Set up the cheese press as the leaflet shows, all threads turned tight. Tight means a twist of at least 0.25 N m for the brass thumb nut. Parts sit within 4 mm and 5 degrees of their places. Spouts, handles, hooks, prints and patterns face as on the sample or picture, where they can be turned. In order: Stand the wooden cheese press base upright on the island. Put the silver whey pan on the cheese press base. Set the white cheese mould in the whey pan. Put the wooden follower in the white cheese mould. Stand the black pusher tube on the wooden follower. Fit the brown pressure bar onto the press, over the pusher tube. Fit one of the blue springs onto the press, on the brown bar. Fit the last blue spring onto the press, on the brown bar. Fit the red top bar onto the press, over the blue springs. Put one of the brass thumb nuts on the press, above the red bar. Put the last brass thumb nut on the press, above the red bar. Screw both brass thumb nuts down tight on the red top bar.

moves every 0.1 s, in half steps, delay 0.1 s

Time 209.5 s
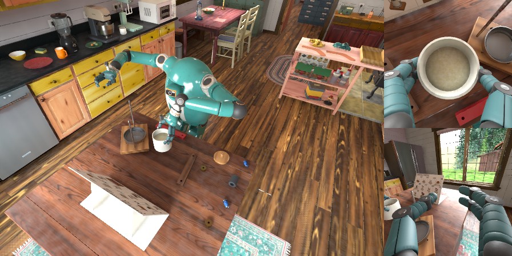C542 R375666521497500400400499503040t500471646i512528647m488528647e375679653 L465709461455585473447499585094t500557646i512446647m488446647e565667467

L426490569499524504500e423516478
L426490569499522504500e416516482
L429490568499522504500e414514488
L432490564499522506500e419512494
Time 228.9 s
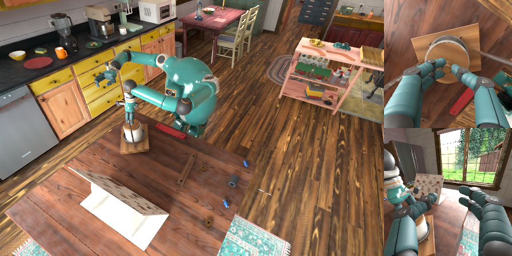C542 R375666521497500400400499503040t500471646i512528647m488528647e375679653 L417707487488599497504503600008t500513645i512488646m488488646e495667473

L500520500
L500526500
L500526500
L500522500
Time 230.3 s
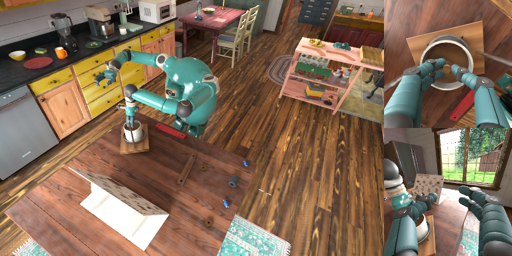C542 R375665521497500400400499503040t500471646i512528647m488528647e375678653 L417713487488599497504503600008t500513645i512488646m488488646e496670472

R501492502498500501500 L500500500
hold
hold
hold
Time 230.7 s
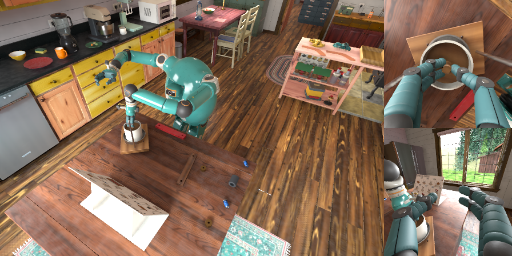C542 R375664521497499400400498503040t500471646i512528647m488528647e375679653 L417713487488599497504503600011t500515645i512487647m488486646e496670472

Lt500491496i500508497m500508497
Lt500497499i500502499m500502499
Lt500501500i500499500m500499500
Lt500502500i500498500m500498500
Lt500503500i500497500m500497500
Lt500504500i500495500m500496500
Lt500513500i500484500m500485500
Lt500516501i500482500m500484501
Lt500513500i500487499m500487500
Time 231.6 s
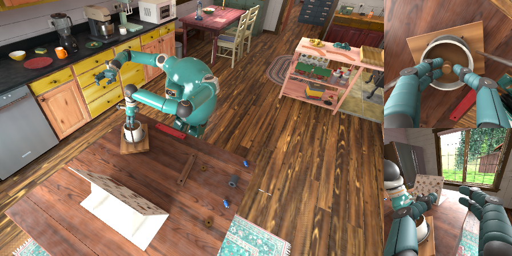C542 R375664521497499400400498503040t500471646i512528647m488528647e375679653 L417713487488599497504503600022t500520645i512481647m488481646e496670472

Lt500507500i500494500
Li500498500
Lm500499500
hold
hold
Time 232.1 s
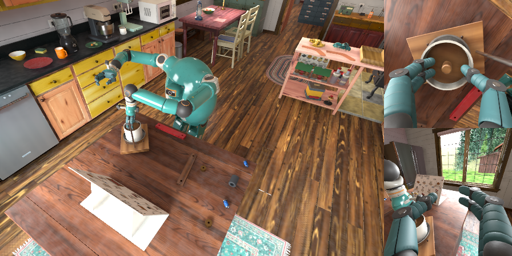C542 R375664521497499400400498503040t500471646i512528647m488528647e375679653 L417713487488599497504503600047t500533645i512468647m488468646e496670472

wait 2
L500496500
L502480500
L509466498500494500500
L524452495500482502500
L539448491501466504500
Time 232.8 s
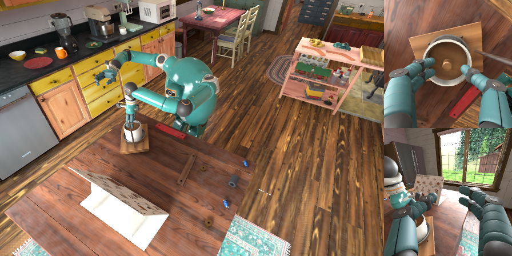C542 R375664521497499400400498503040t500471646i512528647m488528647e375679653 L418709486488599497502503600047t500533645i512468647m488468646e496668472

L556462480501450504500
L569480475503438505500
L578496473503434507500
L581506470502432509500
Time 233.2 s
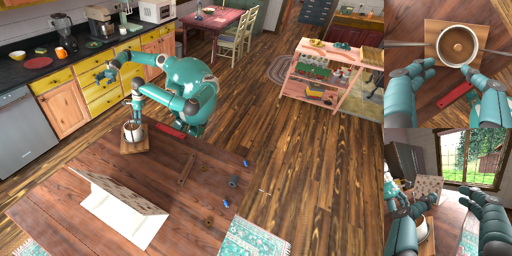C542 R375664521497499400400498503040t500471646i512528647m488528647e375679653 L429701483486599493467502594047t500533645i512468647m488468646e507664468

L584510466504432509500
L588512467504432509500
L590514467504432511500
L588514467503434513500
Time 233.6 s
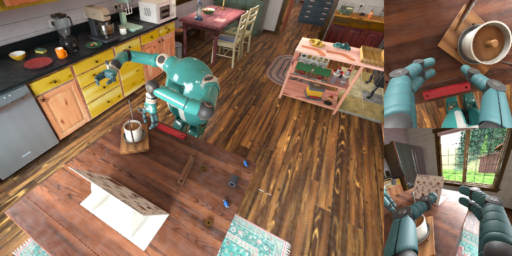C542 R375664521497499400400498503040t500471646i512528647m488528647e375679653 L448703475484598487425496566047t500533645i512468647m488468646e527665463

L588512465505434514500
L588512465505434514500
L588514467505434514500
L586514467507434516500
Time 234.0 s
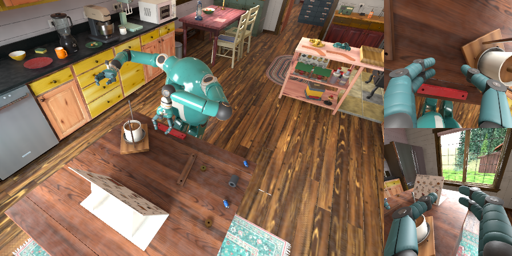C542 R375664521497499400400498503040t500471646i512528647m488528647e375679653 L467706468481596480403486521047t500533645i512468647m488468646e550664464

L588512467506434518500
L588512467506434518500
L588512467506434520500
L588514465506436520500
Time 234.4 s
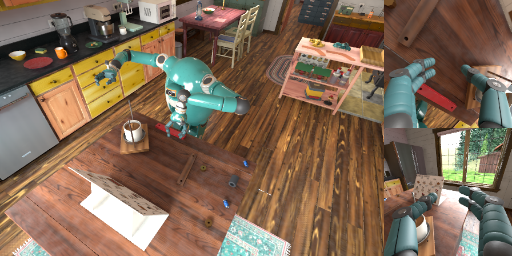C542 R375664521497499400400498503040t500471646i512528647m488528647e375679653 L489709459480594474410471466047t500533645i512468647m488468646e578657476

L588514465507436522500
L588512467507436522500
L586512467507438524500
L588512465506438526500e538452583
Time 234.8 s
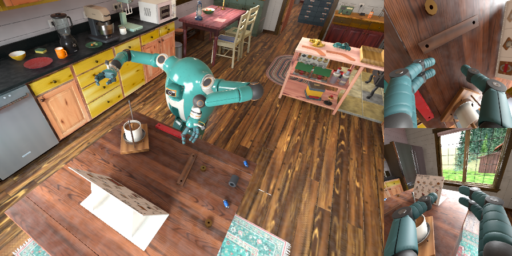C542 R375664521497499400400498503040t500471646i512528647m488528647e375679653 L506711452478593469438462431047t500533645i512468647m488468646e590647490

L588512465508438527500
L586512465508438527500
L588514465508438527500
L588512465508440528500
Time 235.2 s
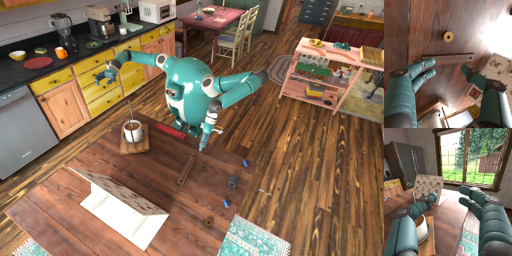C542 R375664521497499400400498503040t500471646i512528647m488528647e375679653 L525714445476590463484459410047t500533645i512468647m488468646e597637507

L588512467510440529500
L588512465509440531500e513496534
L586514465509442531500e513502526
L586514467509442531500e512506519
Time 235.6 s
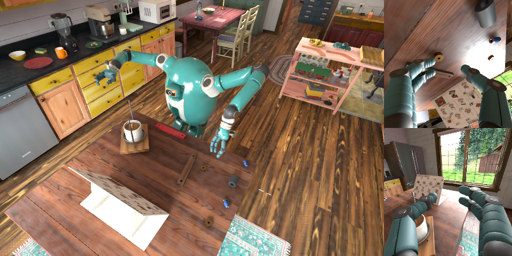C542 R375664521497499400400498503040t500471646i512528647m488528647e375679653 L544717437474587458535468412047t500533645i512468647m488468646e600634516

L588514467509442533500e513510515
L581514468509444533500e512514509
L572516472510450529500e512516503
L559518477507458524500e508516500
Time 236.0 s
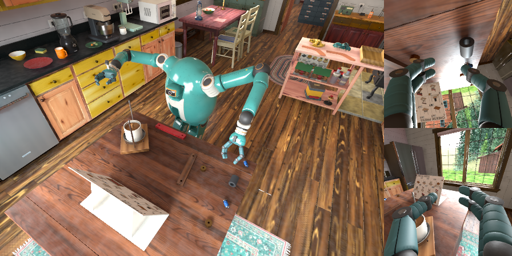C542 R375664521497499400400498503040t500471646i512528647m488528647e375679653 L565720429473583452578490439047t500533645i512468647m488468646e603637520

L536520486505474515500
L518522494503488507500
L507512497
L502504500500498500500
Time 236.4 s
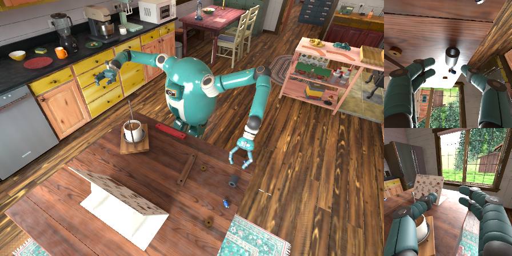C542 R375664521497499400400498503040t500471646i512528647m488528647e375679653 L572724426473582450588500452047t500533645i512468647m488468646e604640519

hold
L500500500
L500502498t500504500i500496500m500496500
L500510492
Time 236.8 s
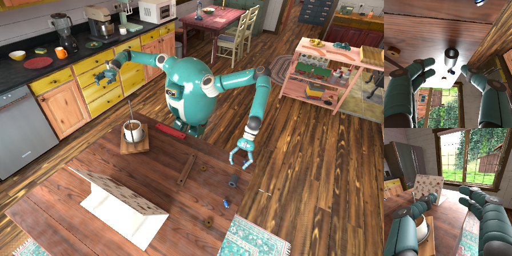C542 R375664521497499400400498503040t500471646i512528647m488528647e375679653 L572725426473582450588500453047t500533645i512468647m488468646e604639519

L498520483500502500500
L496532474
L495540468500502500500
L493542468
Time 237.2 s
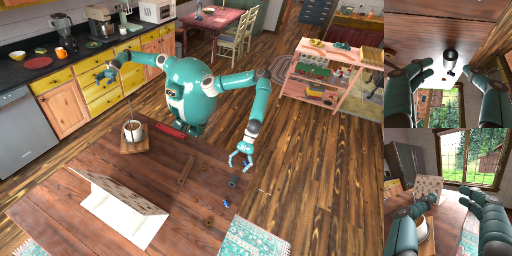C542 R375664521497499400400498503040t500471646i512528647m488528647e375679653 L572730422472582450588501452055t500537645i512465647m488465646e603643511

L490538473
L490534479
L491528484
L493522486
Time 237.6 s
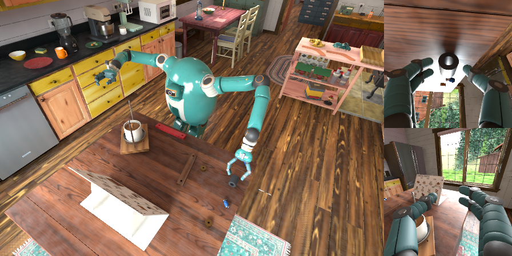C542 R375664521497499400400498503040t500471646i512528647m488528647e375679653 L570737417472582450588501452055t500537645i512465647m488465646e601646505

L494516488
L497508493
hold
hold
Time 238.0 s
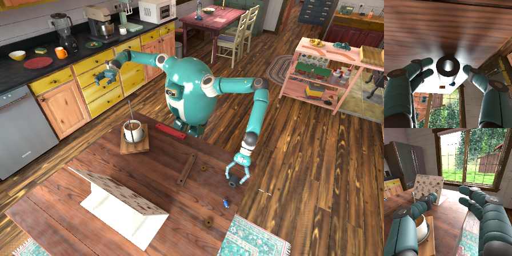C542 R375664521497499400400498503040t500471646i512528647m488528647e375679653 L568741414472582450588500452055t500537645i512465647m488465646e600648501

hold
hold
L502502500
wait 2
Lt500499500i500501500m500501500
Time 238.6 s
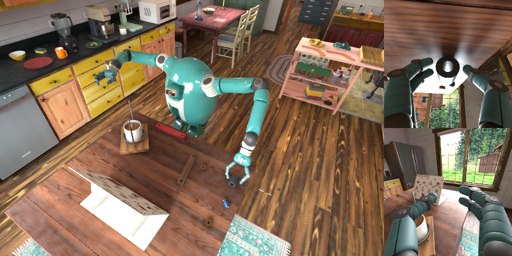C542 R375664521497499400400498503040t500471646i512528647m488528647e375679653 L569741414472582450588500452055t500537645i512465647m488465646e600648501

L500500502500502500500t500495500i500505500m500505500
hold
Lt500495500i500505500m500505500
Lt500495500i500505500m500505500
Lt500495500i500505500m500505500
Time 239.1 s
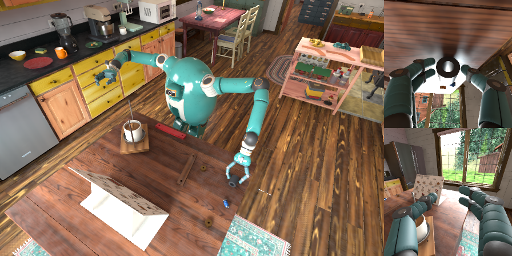C542 R375664521497499400400498503040t500471646i512528647m488528647e375679653 L569741414472582450587500451046t500532645i512469647m488469646e600648502

Lt500495500i500505500m500505500
Lt500495500i500505500m500505500
Lt500501500i500505500m500499500
Lt500501500i500501500m500499500
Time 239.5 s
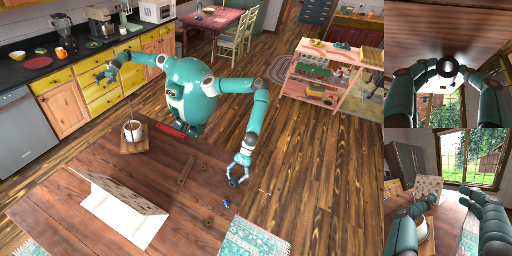C542 R375664521497499400400498503040t500471646i512528647m488528647e375679653 L569741414472582450587500451036t500527646i512474647m488473647e600648502

Lt500486495i500510497m500511497
Lt500472490i500518494m500520494
Lt500477492i500515495m500517495
Lt500479492i500517494m500518494
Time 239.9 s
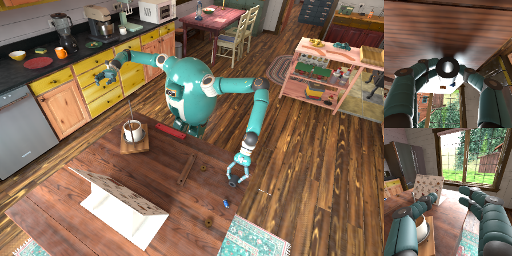C542 R375664521497499400400498503040t500471646i512528647m488528647e375679653 L569741414472582450587500451032t500524645i512476646m488474646e600648502

Lt500478491i500518494m500520494
hold
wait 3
L500490500
L498474500
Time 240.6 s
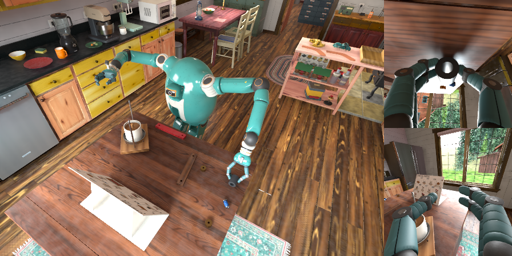C542 R375664521497499400400498503040t500471646i512528647m488528647e375679653 L569741414472582450587500451031t500524644i512476646m488474646e600648502

L488458506497512495500
L472448516492528490500
L453450524489542485500e514494530
L437460531486554480500e513502524
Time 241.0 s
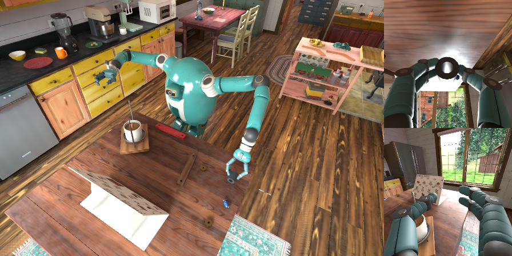C542 R375664521497499400400498503040t500471646i512528647m488528647e375679653 L566733416470582451582496443031t500524644i512476646m488474646e601645506

L428470535482562479500t500475489i500521492m500522492
L421474539480564479500t500472488i500524491m500525491
L419476541480562481500t500478491i500519493m500520493
L416480542480562481500t500479492i500518494m500520494
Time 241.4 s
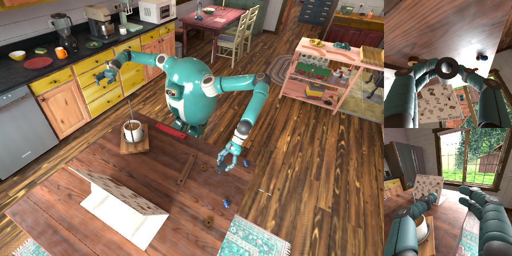C542 R375664521497499400400498503040t500471646i512528647m488528647e375679653 L550726423462581456548477415031t500523644i512477646m488474646e603645510

L416482542477560482500
L414480542477560484500
L414480542475562486500e501512488
L416480542473562485500e500514484
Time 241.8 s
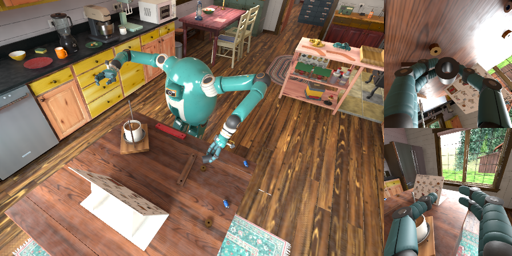C542 R375664521497499400400498503040t500471646i512528647m488528647e375679653 L530721434453580463496456410031t500524644i512477646m488474646e603646508

L416480542472560487500e493510478
L416482542472560489500e487508474
L416482542469558491500e486508472
L416480542469558491500
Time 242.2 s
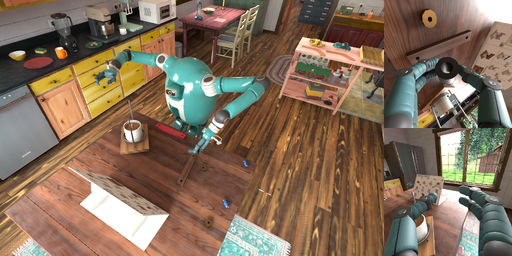C542 R375664521497499400400498503040t500471646i512528647m488528647e375679653 L513717442446578469458443430031t500524644i512477646m488474646e601648504

L416480542467558492500
L417482540467558492500
L416480542464558494500
L416480542464556496500
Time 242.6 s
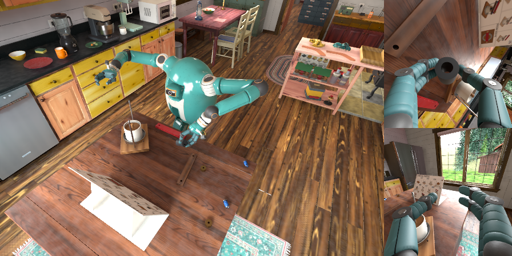C542 R375664521497499400400498503040t500471646i512528647m488528647e375679653 L495713452438575476431434471031t500524644i512477646m488474646e597649496

L416482542462556497500
L416482542462556497500
L416480542459554499500
L417480540459554501500
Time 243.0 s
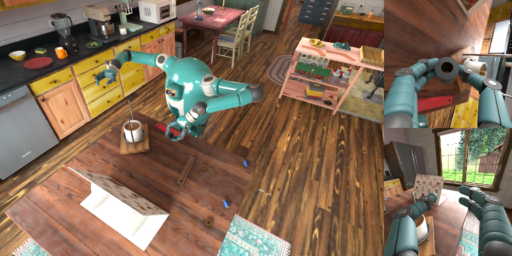C542 R375664521497499400400498503040t500471646i512528647m488528647e375679653 L476708461432571483427435522031t500524644i512477646m488474646e588651486

L416480542459554501500
L417480540458552503500e434504456
L417480540456550504500
L416480542455550506500
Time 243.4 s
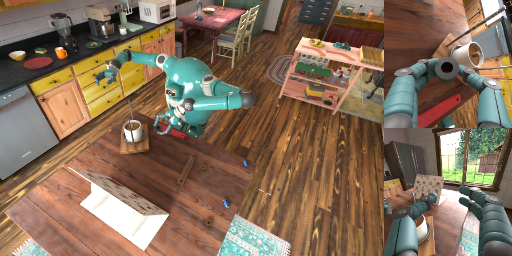C542 R375664521497499400400498503040t500471646i512528647m488528647e375679653 L457704471426566491446449567031t500524644i512477646m488474646e575653475

L416482542455550506500
L419482541453548508500
L423482538457544508500
L435484532463538508500
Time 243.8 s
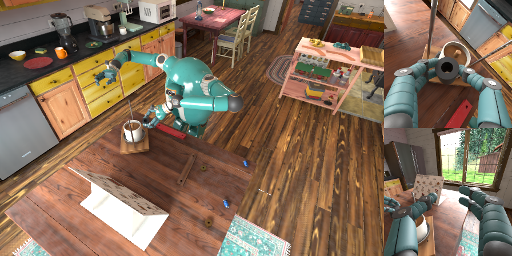C542 R375664521497499400400498503040t500471646i512528647m488528647e375679653 L437699481420560499484480597031t500524644i512477646m488474646e554655466

L451488526472528506500e451494491
L468492515481518504500
L484496509489510504500
L495496503
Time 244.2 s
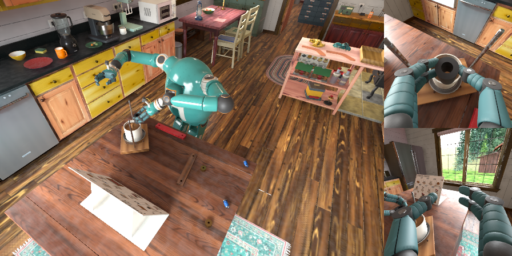C542 R375664521497499400400498503040t500471646i512528647m488528647e375679653 L427697486418558503502498600031t500524644i512477646m488474646e547654465

hold
hold
hold
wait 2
L499502498
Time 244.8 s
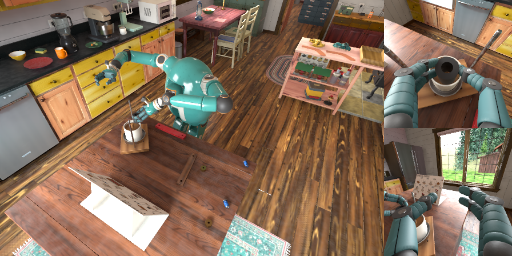C542 R375664521497499400400498503040t500471646i512528647m488528647e375679653 L426697486418557503504500600031t500524644i512477646m488474646e547655465

hold
hold
hold
L487502501499500496500
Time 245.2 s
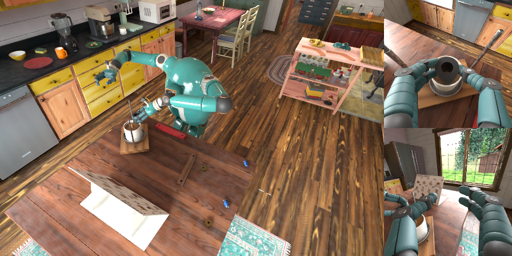C542 R375664521497499400400498503040t500471646i512528647m488528647e375679653 L426697486418557503504500600031t500524644i512477646m488474646e546655465

L475506502496500493500
L460512503494500488500
L456516502494500488500
L471518501496500493500
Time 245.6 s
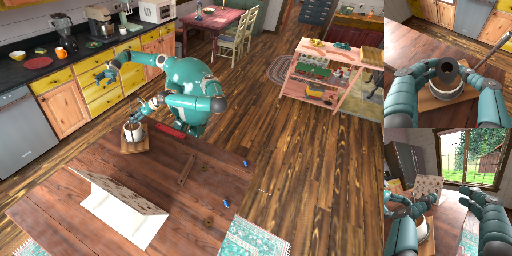C542 R375664521497499400400498503040t500471646i512528647m488528647e375679653 L420699486422562502504502600031t500524644i512477646m488474646e539654464

L490520500
L500520498
L502514499
L500508500t500480493m500521493
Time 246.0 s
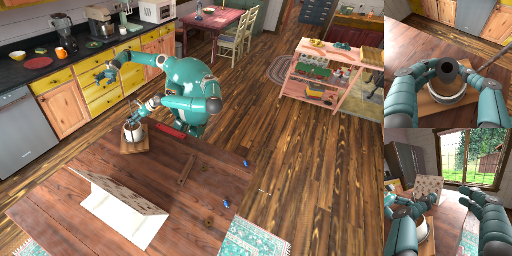C542 R375664521497499400400498503040t500471646i512528647m488528647e375679653 L418703486423564501504504600031t500524644i512477646m488474646e534656464

hold
hold
hold
L500506500
L500516500
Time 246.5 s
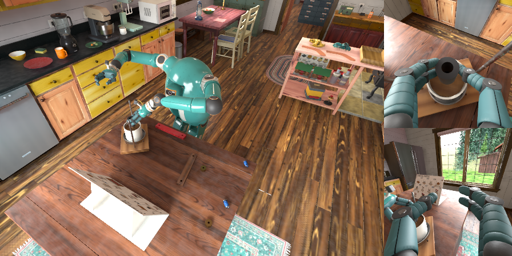C542 R375664521497499400400498503040t500471646i512528647m488528647e375679653 L417704486423564501504504600031t500524645i512477646m488475646e534657464

L500520500
L500520500
L500518500
L500512500
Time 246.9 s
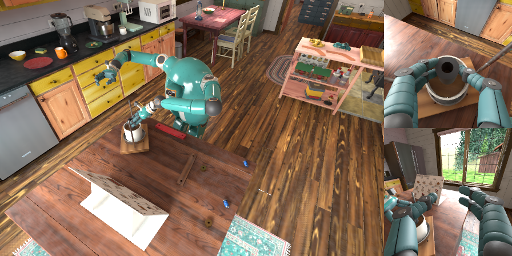C542 R375664521497499400400498503040t500471646i512528647m488528647e375679653 L417708486423564501504504600031t500524645i512477646m488475646e533659463

L500506500
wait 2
Lt500483494i500515495m500516495
Lt500494499i500505499m500506499
Lt500501500i500499500m500499500
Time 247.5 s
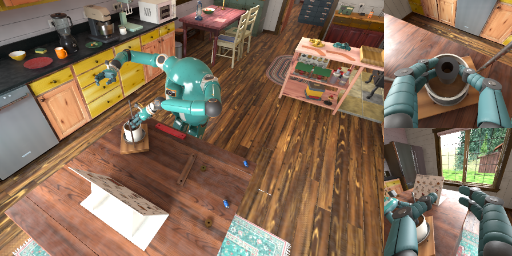C542 R375664521497499400400498503040t500471646i512528647m488528647e375679653 L417709486423563501504504600031t500524645i512477646m488475646e533660463

Lt500502500i500498500m500498500
L500502500t500503500i500497500m500497500
Lt500504500i500496500m500496500
Lt500512500i500487500m500488500
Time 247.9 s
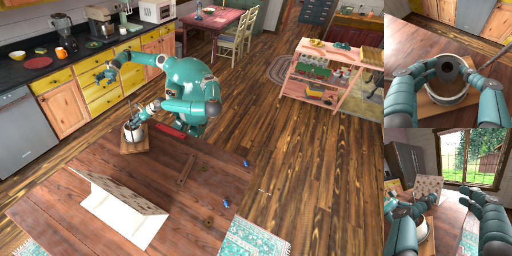C542 R375664521497499400400498503040t500471646i512528647m488528647e375679653 L417710486423564501504504600037t500527645i512474646m488472647e533660463

Lt500512500i500487500
hold
Lt500505500
hold
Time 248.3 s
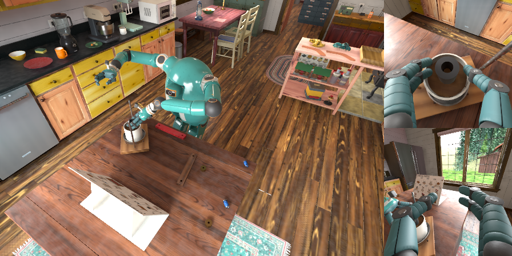C542 R375664521497499400400498503040t500471646i512528647m488528647e375679653 L417709486423564501504504600061t500540645i512461647m488461647e533660463

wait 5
L502498500
L510488500
L523474499500500498500
L543460493505494495500e543464510
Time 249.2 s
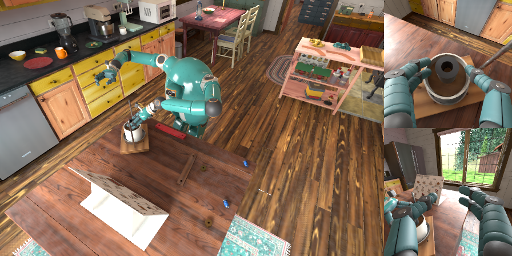C542 R375664521497499400400498503040t500471646i512528647m488528647e375679653 L418708486423564501504504600063t500541645i512460646m488461647e534659463

L561456483513488489500
L577474469519480482500
L585498454524472475500
L585512444525468473500
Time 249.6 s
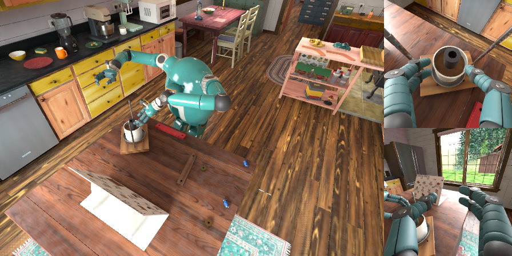C542 R375664521497499400400498503040t500471646i512528647m488528647e375679653 L431701482428570499495496600063t500541645i512460646m488461647e546652466

L583518441522468474500
L583522441520468474500
L585520442518466474500e543490516
L583522441516464475500
